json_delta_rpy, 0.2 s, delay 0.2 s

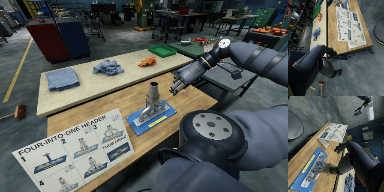R 231 -476 1134, 37 -11 -92, 29 96 0, 61, tips 15 9 125, 24 84 125, 6 85 125, -10 40 66, -21 39 59. L 560 321 1152, 18 13 -97, -13 99 11, 44, tips 15 -17 124, 24 -76 126, 6 -76 125, -10 -40 66, -22 -39 60. Base. Head -50 42. Camera 104 -64 1449, 48 -57 -67, -77 -64 0

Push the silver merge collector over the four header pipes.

{"done": true}
